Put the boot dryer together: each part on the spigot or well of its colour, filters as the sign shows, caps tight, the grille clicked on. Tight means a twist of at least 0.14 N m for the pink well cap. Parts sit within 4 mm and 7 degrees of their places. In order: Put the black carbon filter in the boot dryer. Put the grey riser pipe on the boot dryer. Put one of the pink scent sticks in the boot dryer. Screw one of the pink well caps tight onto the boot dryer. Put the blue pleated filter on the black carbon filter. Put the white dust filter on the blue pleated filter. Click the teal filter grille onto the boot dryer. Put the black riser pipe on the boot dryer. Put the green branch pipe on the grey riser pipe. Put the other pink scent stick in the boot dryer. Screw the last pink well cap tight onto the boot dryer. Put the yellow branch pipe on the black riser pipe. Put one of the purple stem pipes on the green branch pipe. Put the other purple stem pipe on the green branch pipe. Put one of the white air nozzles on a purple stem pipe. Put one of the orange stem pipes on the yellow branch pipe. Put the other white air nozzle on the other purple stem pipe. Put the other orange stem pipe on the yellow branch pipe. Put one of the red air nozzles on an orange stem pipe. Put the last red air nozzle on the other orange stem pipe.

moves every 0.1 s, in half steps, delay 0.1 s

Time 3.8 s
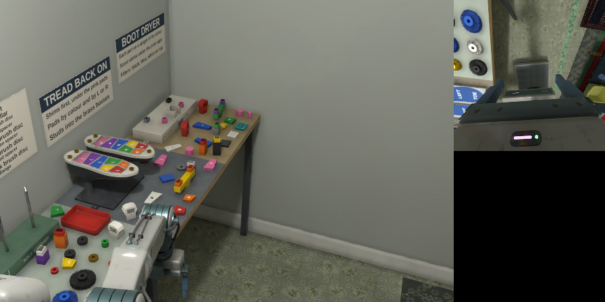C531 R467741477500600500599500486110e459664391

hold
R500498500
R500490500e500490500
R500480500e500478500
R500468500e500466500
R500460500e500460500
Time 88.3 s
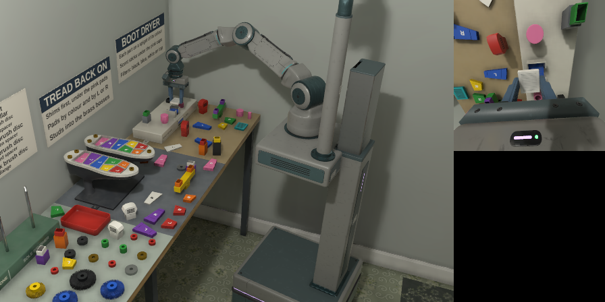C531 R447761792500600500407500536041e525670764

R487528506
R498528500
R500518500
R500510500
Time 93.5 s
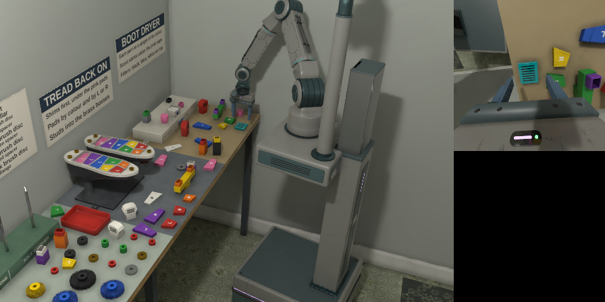C531 R526779787500600500408500539069e567643771

R500518500
R500508500
R500502500
hold
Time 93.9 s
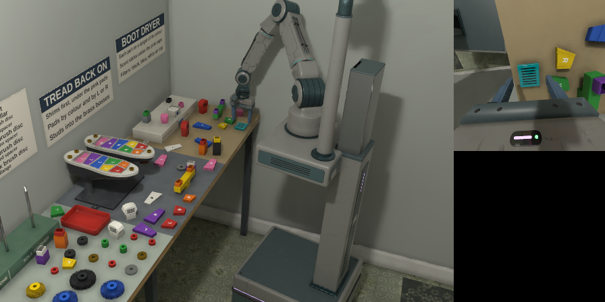C531 R526782786500600500408500539069e564646772

R500500500
hold
R500508500500498500491
R500522498
R500532498500498500500
R500532500
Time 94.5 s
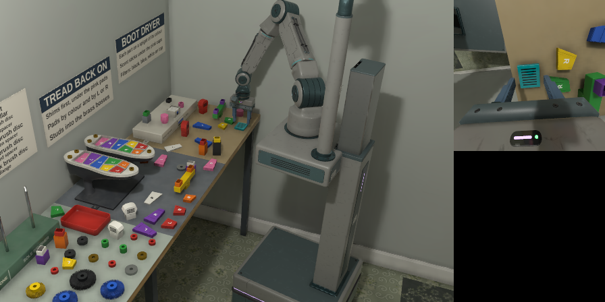C531 R526784786500600500408500538060e563647773

R500522500
R502512500
hold
hold
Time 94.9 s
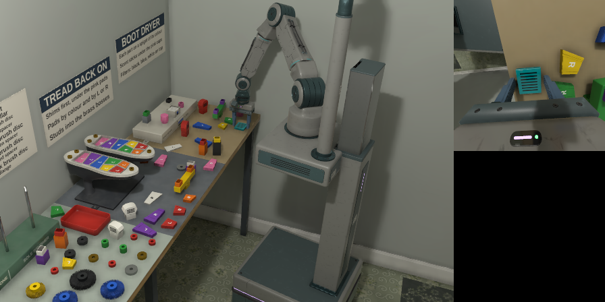C531 R526789786500600500407500538060e560650774

R500498500500500500460
R500498500500500500460
R500500500500500500460
R500500500500500500490
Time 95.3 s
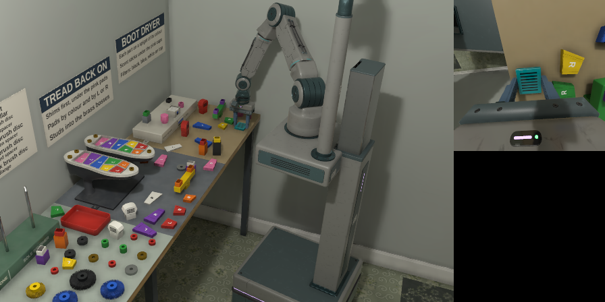C531 R526789786500600500407500538049e560650774

R500500500500500500490
R500500500500500500490
R500500500
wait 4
R500476500
R496454499
R474446492
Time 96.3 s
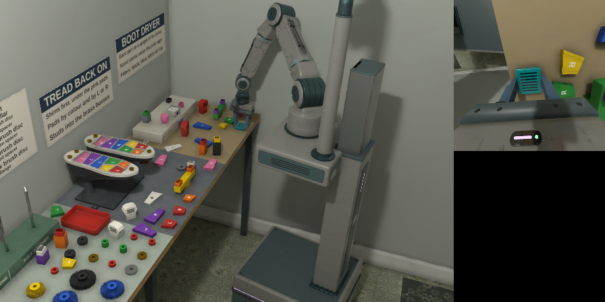C531 R526788786500600500407500538049e561649774

R446454483
R415462480500498500500
R395466481
R386470485
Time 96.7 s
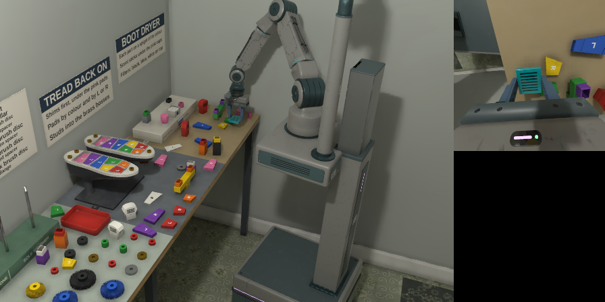C531 R516778784500600500407500537049e560644770

R383470490
R384470498
R385468503498498502500
R386468507e453536500
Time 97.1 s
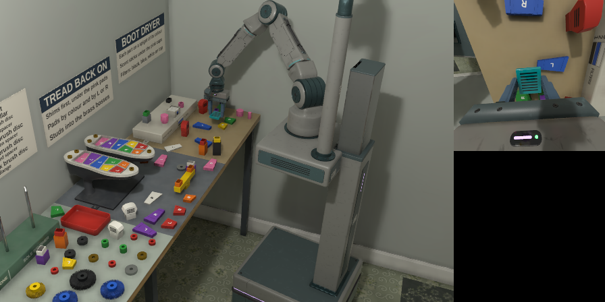C531 R493772782500600500407500537049e550648768

R387466513e449540499
R387466517e442546496
R386466524e440550492
R390468531502498500500e435558489
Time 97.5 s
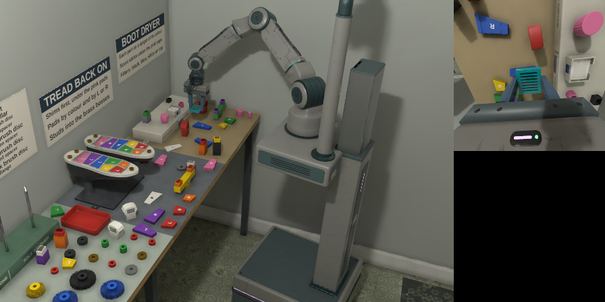C531 R469765784500600499407500536049e539655767

R394468534
R411480536
R433496534
R461516523
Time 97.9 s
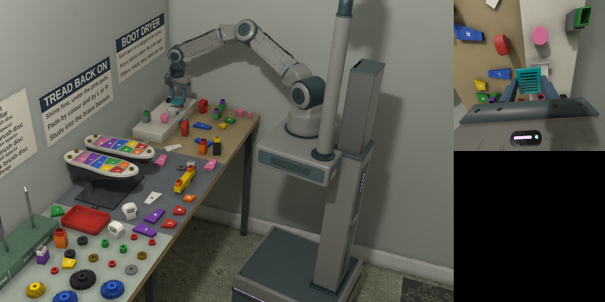C531 R448759790500600500406501535049e526668765

R486528511
R498526502500500502500
R502518502
R502510500
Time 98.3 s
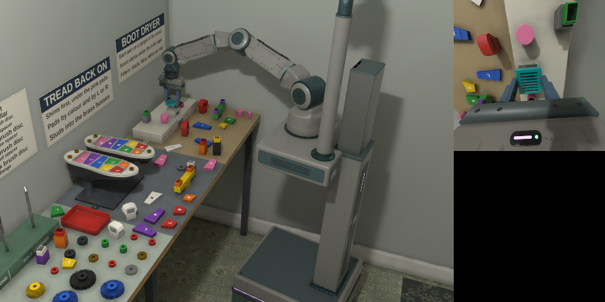C531 R443763793500600500406500535049e521676764

R500506500
hold
R500500500
hold
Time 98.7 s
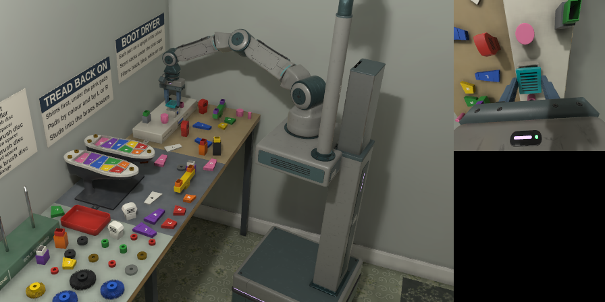C531 R444765793500600500406500535049e521677764

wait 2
R500508500
R502514498502500498500
R502516498
R500512500
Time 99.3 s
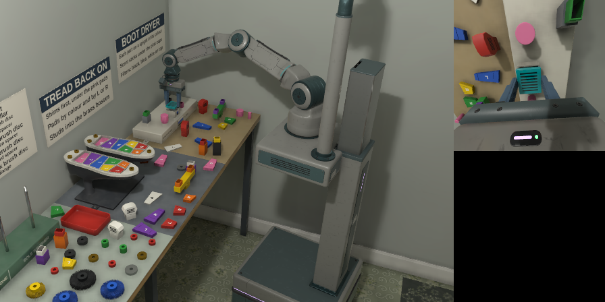C531 R444766793500600500406500535049e521677764

R500514500
R500514500
R500510500
hold
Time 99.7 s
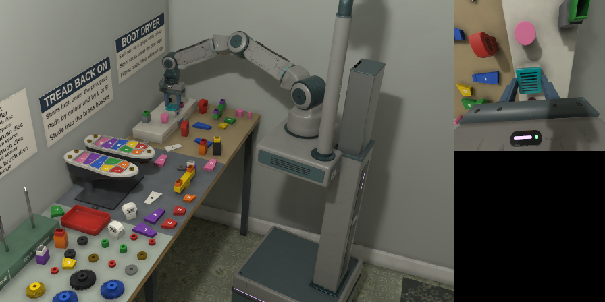C531 R444769793501600501406500535049e520679764

hold
R500510500
R500518500
R500526500
R500534500
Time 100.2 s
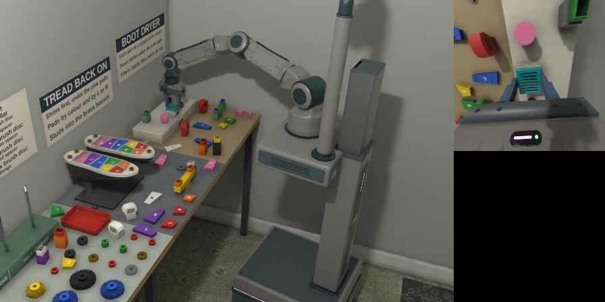C531 R444769793500600501406500535049e520679764

R500538500
R502538500
hold
hold
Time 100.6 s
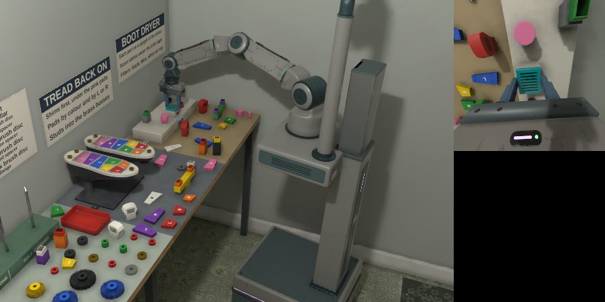C531 R444769793500600501406500535049e520680763

R502522500
R502508500
R502500500
R502496500
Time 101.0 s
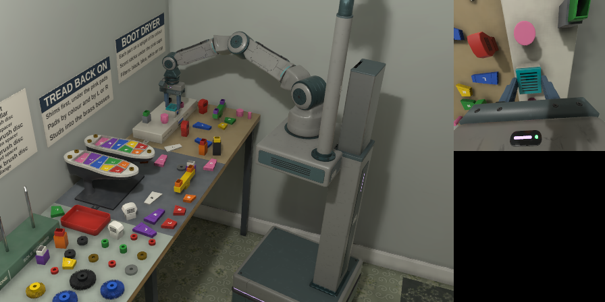C531 R444769793500600501406500535049e520679764

R500494500
hold
hold
R500494500500500500514
hold
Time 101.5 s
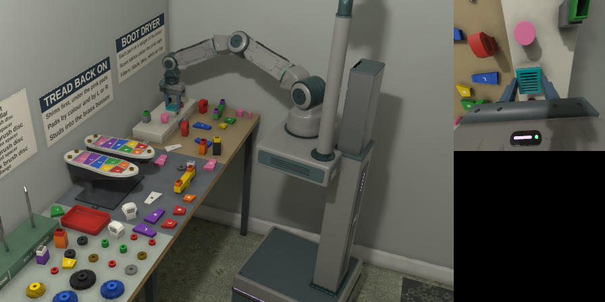C531 R444769793500600501406500535049e520679764

R502496500
R502502500500500498500
R502500498
R507486491500504500500
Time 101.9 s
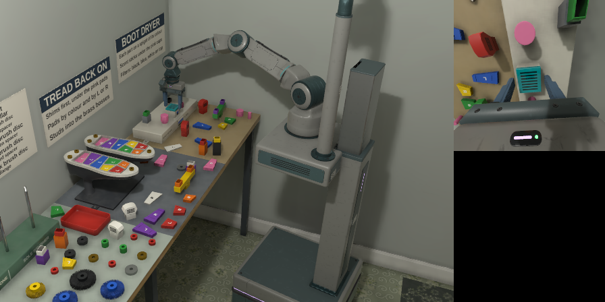C531 R444768793500600501406500535063e520678764

R515472481500510500483
R532472460500518500500
R550482439500526500500e536424498
R561492420500536500500
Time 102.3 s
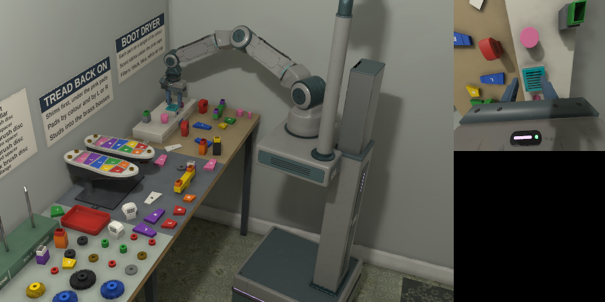C531 R447765789500600501409500542046e523671763

R569494415498540500500
R570496413498544498500
R570496413498546498500
R568494411500546498500
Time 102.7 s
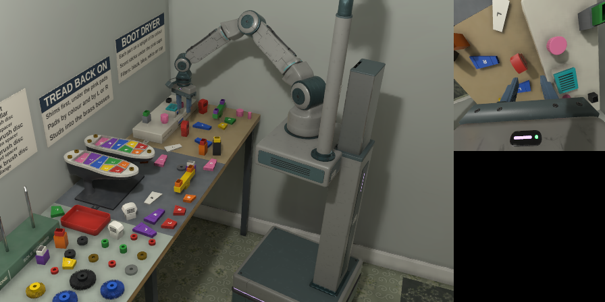C531 R460763773500600501424499564046e531654759

R568494411500546498500
R570494413500546498500
R570494413498548500500
R570492413498546500500
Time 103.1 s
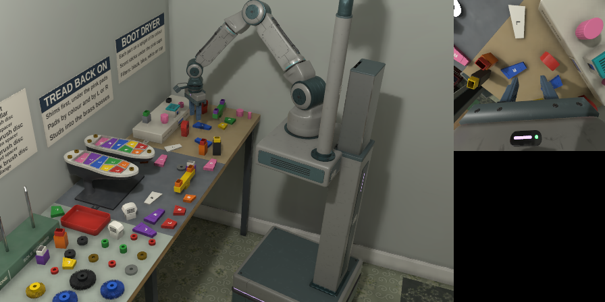C531 R474762755500600501448500586046e534639748

R570490413500544500500
R568492413500542498500
R565494418500538498500
R555502432498532498500
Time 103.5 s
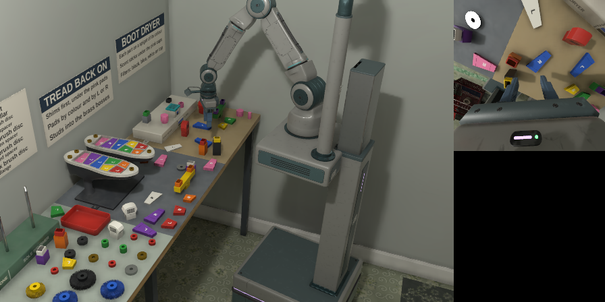C531 R488760737500600501478499597046e537628735

R542512448500524500500
R523524470500514500500
R508530486
R502524500
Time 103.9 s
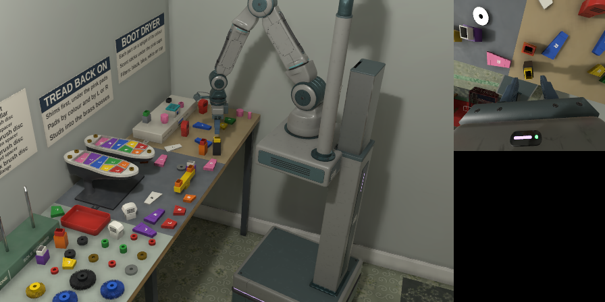C531 R497762726499600501496499600046e536625726

R500514502
hold
hold
hold
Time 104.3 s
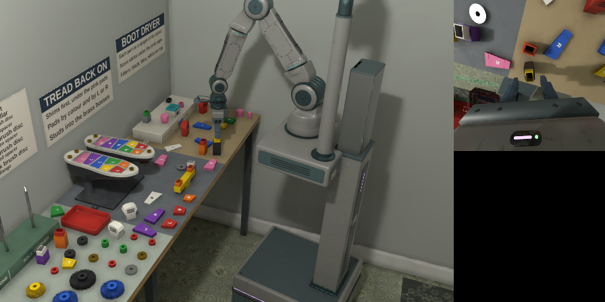C531 R497766726500600500496500600046e533627726

R502524502500498500491
R502548502
R500566500
R498568500
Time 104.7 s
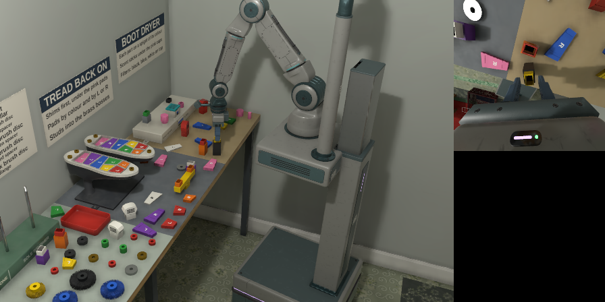C531 R497772726500600500495500600037e529630726

R500562500
R502552502
R502530500
hold
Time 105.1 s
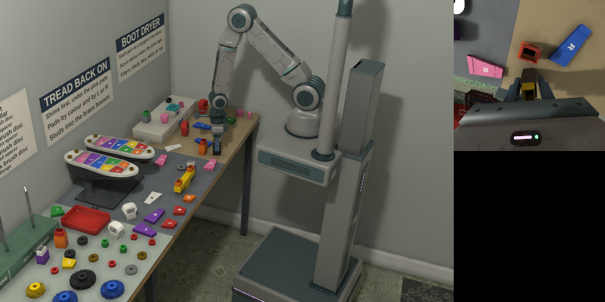C531 R497784726500600500495500600037e519639725

hold
R500498502500500500463
hold
R500500500
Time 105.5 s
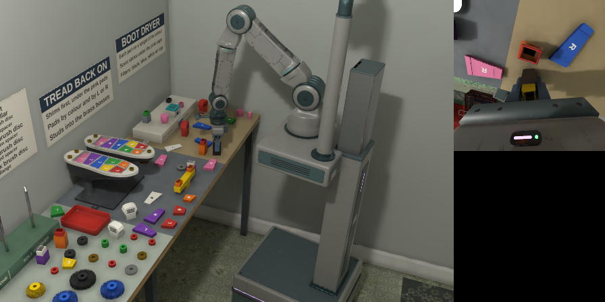C531 R497784726500600500495500600026e517640725

hold
hold
hold
R500478500
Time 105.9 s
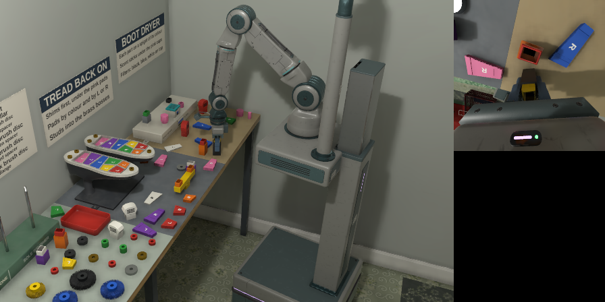C531 R497784726500600500495500600026e517640725

R501456504
R507444519500510500500
R515450542498524500500
R514454571498540500500
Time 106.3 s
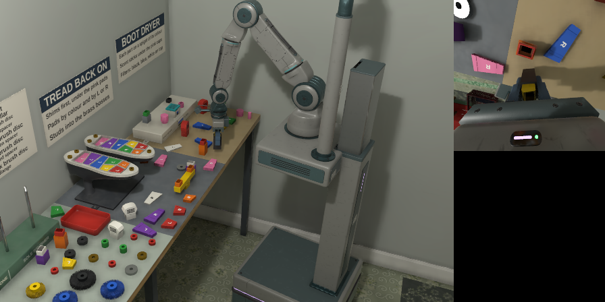C531 R498776728500600501499499600026e524635726

R512456593500552498500e564478556
R501454603500560498500
R492454605500564500500
R477454603500564500500
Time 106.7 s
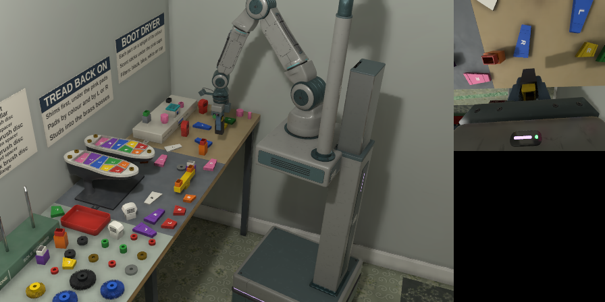C531 R500767747500600500536500593026e536630737

R466454599500564500500
R455454593500560500500
R449456584500554500500
R452466563500542500500
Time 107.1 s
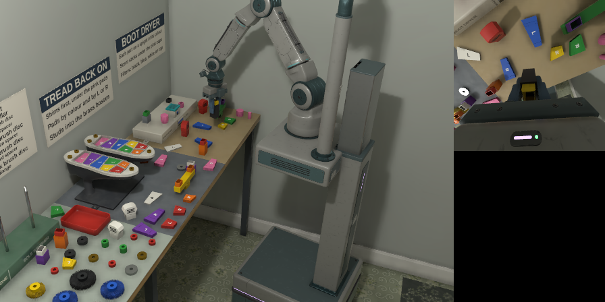C531 R493757766500600499572500569026e541629741

R459476544502528500500
R475486520502514500500
hold
hold
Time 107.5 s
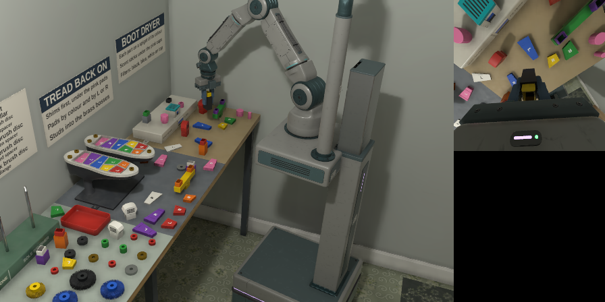C531 R486753774500600500583500555026e538632742

hold
R500500500 B504500496
B516500484
B533499467
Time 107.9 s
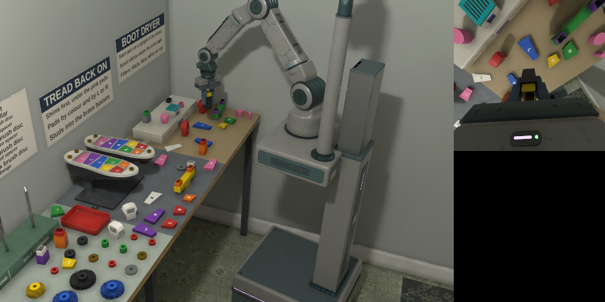C531 R485753775500600500584500555026e538632742

R497504507 B547498453
R499504506 B552497448
B549498453
B537499465
